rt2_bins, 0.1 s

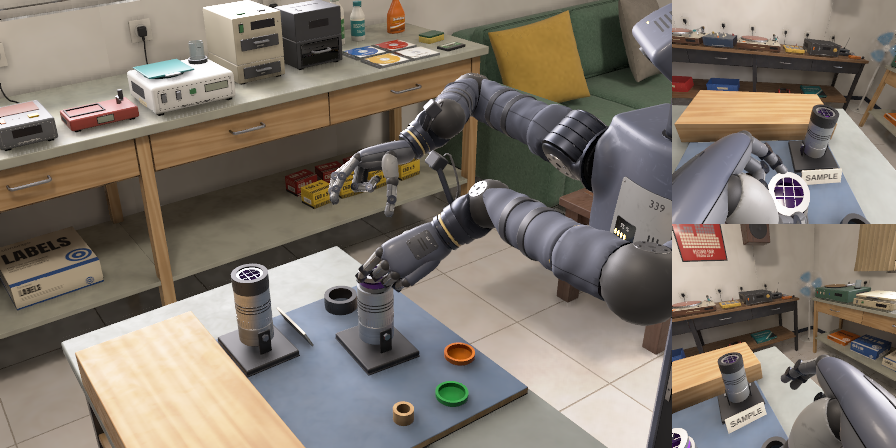R 484 -296 215, 52 45 -73, 77 -62 18, 86, tips 15 -3 125, 23 97 126, 6 97 125, -10 40 66, -21 39 59. L 535 -143 169, 22 -64 -74, -95 -31 -1, 29, tips 15 -16 124, 15 -75 125, 6 -45 62, -10 -43 56, -22 -42 51. Camera 987 809 814, -33 -82 -47, -92 40 -5

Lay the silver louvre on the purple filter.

0 128 128 128 128 128 128 27 128 128 128 128 128 128 128 128 128 128 128 128 128 128 128 128 129 127 124 127 128 220 128 128 128 128 128 128 128 128 128 128 128 128 128 128 128
